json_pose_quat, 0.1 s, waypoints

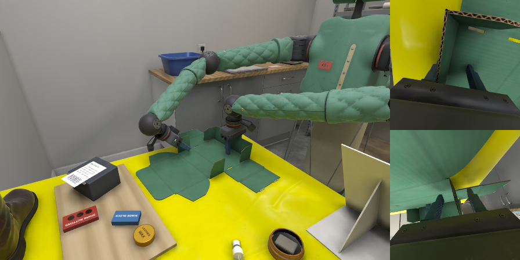R 873 -266 781, -72 1 -70, -1 -100 0, 56. L 703 -121 767, -7 0 -100, 100 -1 -7, 56. Base. Camera 1334 440 1267, -54 -72 -44, -80 60 -1
{"right": {"position": [0.873, -0.266, 0.781], "rotation": [0.002, -0.921, 0.003, 0.390], "gripper": 0.056}, "left": {"position": [0.703, -0.121, 0.767], "rotation": [0.024, -0.712, -0.702, 0.024], "gripper": 0.056}, "base": [0.000, 0.000, 0.000]}

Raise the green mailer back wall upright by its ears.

{"right": {"position": [0.881, -0.265, 0.780], "rotation": [0.001, -0.920, 0.003, 0.392], "gripper": 0.016}, "left": {"position": [0.703, -0.121, 0.759], "rotation": [0.027, -0.710, -0.703, 0.030]}}
